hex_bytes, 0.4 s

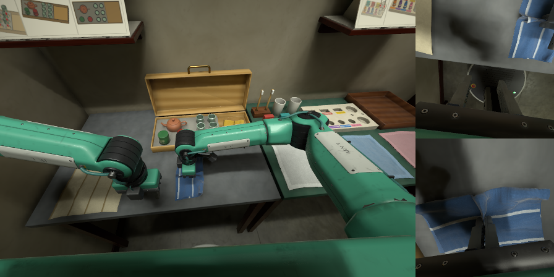R -70 610 332, 0 100 0, 6 0 -100, 3. L -187 495 196, 0 100 -1, 100 0 6, 45. Base. Head -3 49. Camera 624, 0 75 66, 100 0 0

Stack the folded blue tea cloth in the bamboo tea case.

7FA8087158087FE7FFF80800800800800800800963800800800800800
